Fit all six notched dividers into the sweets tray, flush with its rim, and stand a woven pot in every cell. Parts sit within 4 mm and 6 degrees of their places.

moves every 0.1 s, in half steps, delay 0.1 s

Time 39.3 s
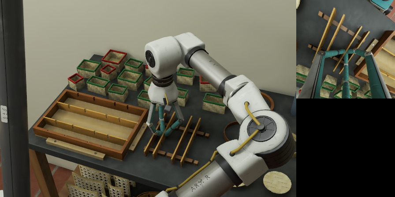C541 R501721462500600500408500538000t500493699i505504698m497504698e551652388

R497484499
R497468499i482485490m518484490
R497442499
R496424500500498500500e486474497
R493424498500490500500
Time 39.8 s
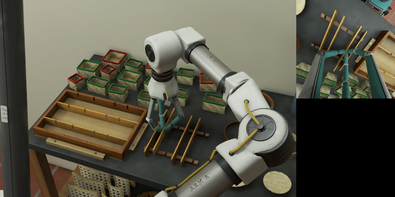C541 R501712462500600500407500537000t500493699i505504698m497504698e550649388

R487440500500476500500
R479466501500456500500i482484490m517483490
R474484503500438500500
R467494504500426500500
R465498504502420499500
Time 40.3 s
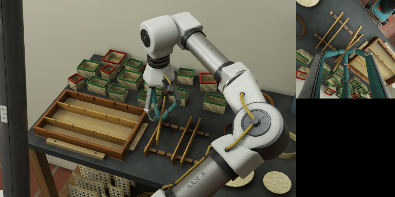C541 R497706463500600500400500505000t500492699i505503698m496503698e547647390

R463498505502418499500e494510524
R463498505502418499500e492508524
R463496505502418499500t500520492i483484490m517482490e491510527
R463498505501416502500e494514525
R463500505501416502500
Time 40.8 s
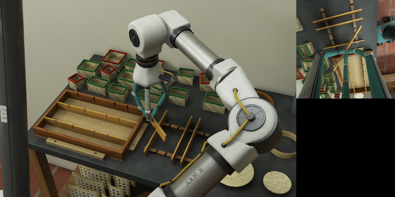C541 R489706465499600501419500441000t500492699i505503698m497503698e545649396

R463498505501416502500
R463496505502416499500
R463496505502416499500
R464498507500416500500i484484490m516482490e489512528
R465498504501418502500
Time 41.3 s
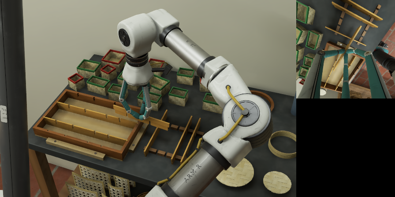C541 R482706466498600501464500407000t500492699i505503698m497503698e543651402

R465498504501418502500
R463498505501416502500
R463496505500416500500
R464498507500416500500i485484491m515482491
R463498505500418500500e483512530
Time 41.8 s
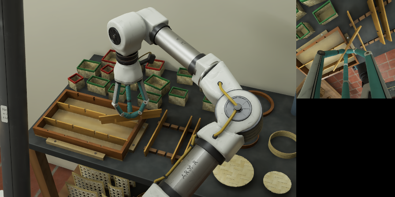C541 R475706467498600499526500403000t500492699i505503698m496503698e539653408

R463498505500418500500e479508529
R463498505501416502500
R463500505501416502500
R466510506498420501500
R468516505500426500500m514482491
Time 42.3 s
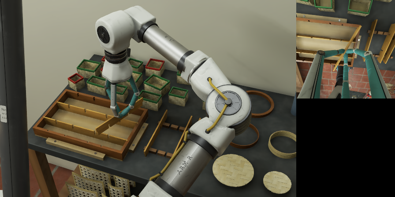C541 R468707469498600497577500437000t500492699i505503698m497503698e535656415

R474520503500442500500
R481516501500460500500
R489510500500478500500
hold
hold
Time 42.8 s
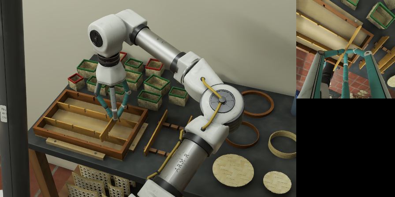C541 R464710469499600496593500462000t500492699i505503698m496503698e533659419

Rt500521491i486484491m513481491
hold
R497500499
R497502499500502500500
R499506496499502503500
R499510496499502503500
R499510498i487484492m512482491
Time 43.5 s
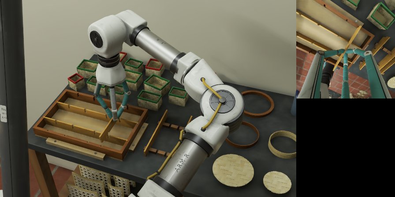C541 R464711469498600496592501461000t500491699i505502698m496502698e534659418

R497508499
R497508499
R497508499
R497510499e504504499
R497508499
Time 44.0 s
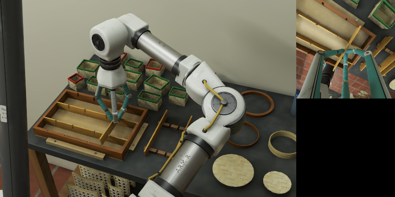C541 R464713469497600496592501461000t500491699i505502698m496502698e534661419

R497504499
hold
hold
hold
hold
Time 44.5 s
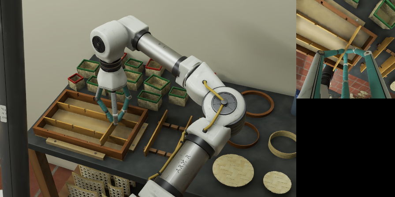C541 R464715469497600496592501461000t500491699i505502698m496502698e534660418

R497506499t500522491i488484492m511482492
R499514498
R499518498
R499514498
R497508499
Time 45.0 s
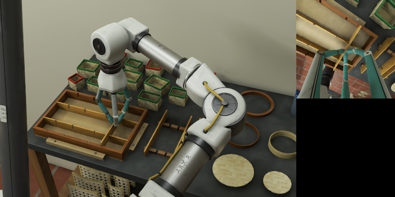C541 R464717469497600496592501461000t500491699i505502698m496502698e535662418

hold
hold
hold
R497502497
R497506497502500499500
R497508497504500499500
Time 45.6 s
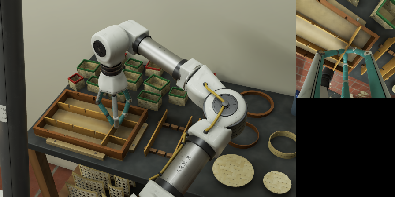C541 R464718469497600496592501461000t500491699i505502698m496502698e535662418

R497506497
hold
hold
hold
hold
R497500499t500512496i494491497m506491497
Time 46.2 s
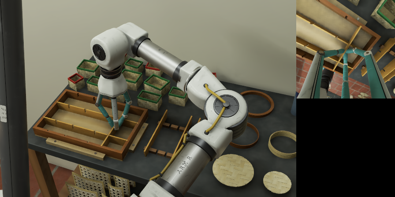C541 R464720469498600498592501461000t500491699i505502698m496502698e536663418

Rt500501500i499500500m500500501
Rt500499500i501500500m499500500
R497494499t500499500i501500500m499500500
R497484499t500498499i502500499m498500499
R499468498t500498499i502501499m497501499
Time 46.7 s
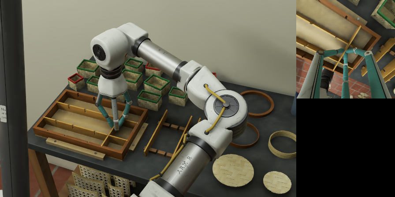C541 R464720469498600498592501461004t500488700i507503699m495503699e536663418

R501448497t500497499i503501499m497501499
R509438495t500498500i502501500
R533446490t500500501i503502501m497502501
R560466482501500497500m497502501e536494459
R597484473i502502501m497502501e562510437
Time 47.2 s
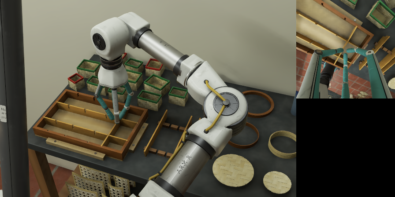C541 R468710468498600498592501461012t500485699i510505698m490505699e537659415

R624492465e577520419
R640496459502498499500i501501501e582522404
R649498458501498497500e576514393
R649500458e570518393
R645504460501500497500e562530401
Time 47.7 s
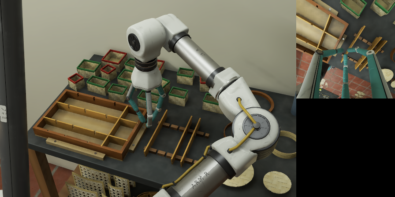C541 R496709461499600499592501462015t500486700i512507700m488506699e553662394

R627520464501500497500e554540414
R606534470e542540429
R571536478e527536452
R540530487e517524470
R517518494e509516484
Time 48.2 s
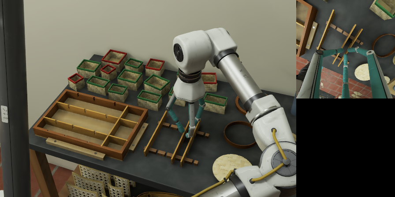C541 R520714454499600500593501462015t500486700i512507700m488506699e561669379

Re504506492
hold
R497498499
hold
R497500499
R497510499
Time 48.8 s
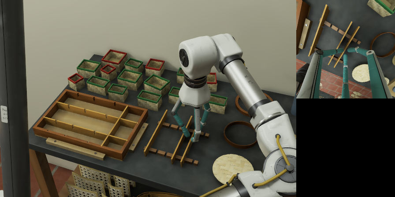C541 R522716454500600500592500462015t500486700i512507700m488506699e562669379

R497520499t500503500i497499500m502499500
R497524499t500506500i495498500m504498500
R496522500t500506500i495498500
R496514500t500506500i496497500m504498500
Rt500500499i500499500m504497500
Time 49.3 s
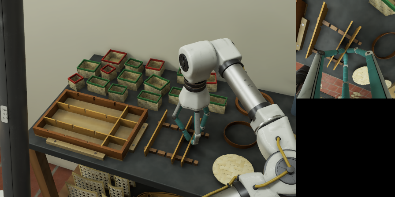C541 R522721454500600500592500462006t500491700i508506700m492505699e562671378

hold
Rt500500499m504496500
Rt500505499i495496498m504497498
Rt500513496i486491494m512492494
Rt500520492i478487489m520487489
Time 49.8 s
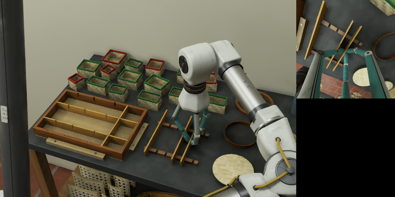C541 R522721454500600500592500462002t500490700i506504699m496504699e562671378

Rt500520492i478486489m522486488
Ri478486488
hold
hold
R497484499i478486489
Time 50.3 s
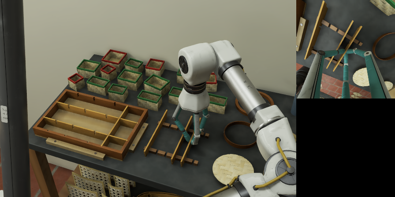C541 R522721454500600500592500462000t500492699i504504698m497504699e563671378

R497468499
R497440499
R493422498
R480426503
R459442509
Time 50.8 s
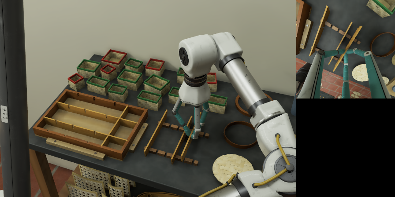C541 R521712454500600500592500462000t500492699i504504698m497504699e561667380

R426466519
R397484527e463470562
R371494537497500499500e451468582
R353496541498500501500e441466590
R348500543e431470596
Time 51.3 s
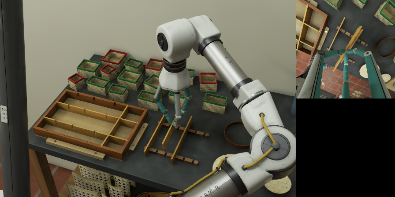C541 R503706459500600499593499462000t500492699i504504698m497504699e552660395

R345498542499500503500e424472594
R344496540499500503500e414476596
R347498541498500501500e411480594
R356508538498500501500e410488586
R374518534499500503500e421496574
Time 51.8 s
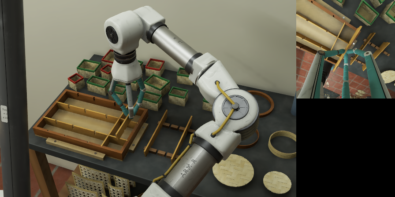C541 R470706469500600497593499462000t500492699i504504698m497504699e532653416

R406522524
R438518516
R468510505
R485504501
hold
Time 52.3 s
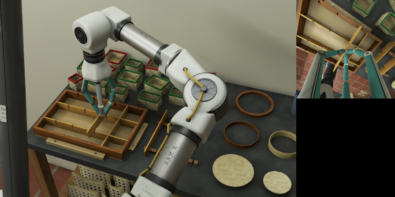C541 R453710474499600497592500462000t500492699i504504698m497504699e524654423

hold
hold
R497502499
R497506499501502502500
R499510498
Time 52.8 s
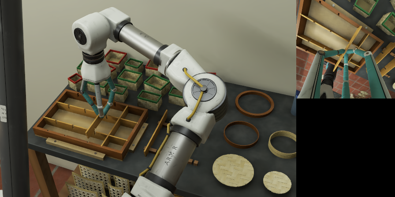C541 R453711474498600497592500462000t500492699i504504698m497504699e524654423

R499510498
R497508499
R496508500
R497508499
R497510499
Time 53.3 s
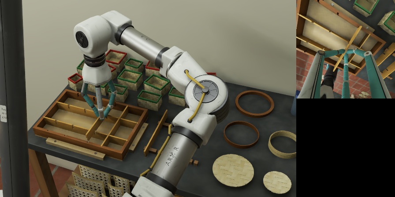C541 R453713474498600497592501461000t500492699i504504698m497504699e525655423

R497508499
R497506499
hold
hold
hold
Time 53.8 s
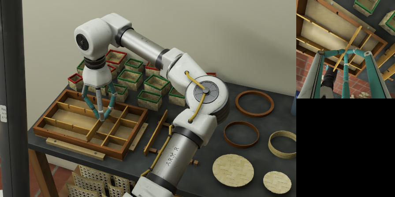C541 R453715474498600497592501461000t500492699i504504698m497504699e525656423

R497504499
R497508499
R497510499
hold
R497502497
hold
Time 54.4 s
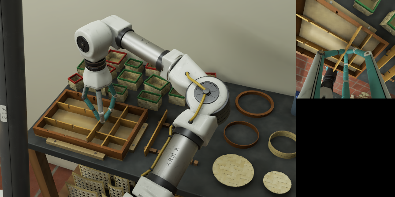C541 R453717474498600497592501461000t500492699i504504698m497504699e526657424

hold
hold
hold
hold
R497500499
